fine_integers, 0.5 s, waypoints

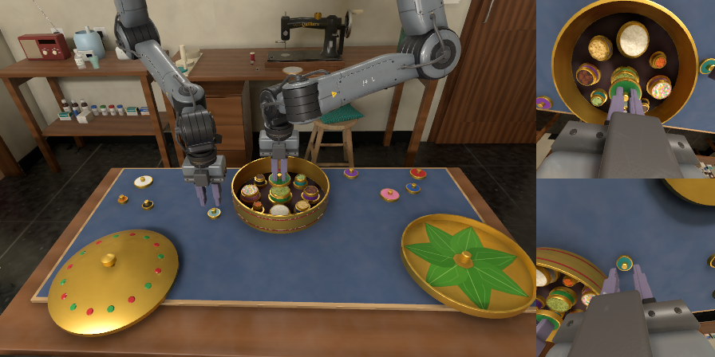R 183 -116 65, 0 0 -100, -1 -100 0, 28. L 119 61 97, 0 0 -100, 0 -100 0, 11. Base. Camera 793 72 596, -80 -5 -60, -4 100 -3
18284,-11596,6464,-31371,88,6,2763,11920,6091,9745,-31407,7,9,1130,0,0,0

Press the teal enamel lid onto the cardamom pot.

18318,-11411,5318,-31372,-23,-6,2763,11901,6107,7169,-31387,80,-49,20,-14,9,0
